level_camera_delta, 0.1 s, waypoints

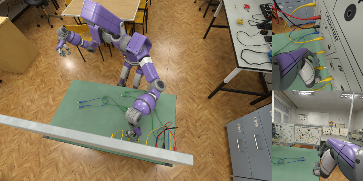R -621 786 795, 38 75 -54, -36 -42 -83, 10, tips 18 29 107, 17 65 108, 6 44 74, -10 40 66. L -82 855 137, -64 71 -30, -76 -65 8, 0, tips 16 -35 107, 24 -55 109, 6 -46 62, -10 -43 56. Base. Camera 1018, -4 87 49, 100 4 0

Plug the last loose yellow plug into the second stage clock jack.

R500500499500500500499t500500501i500500500m500500500r500500500 L499507495499501500499t504488492i497511493m500500499r500500500 B501500500
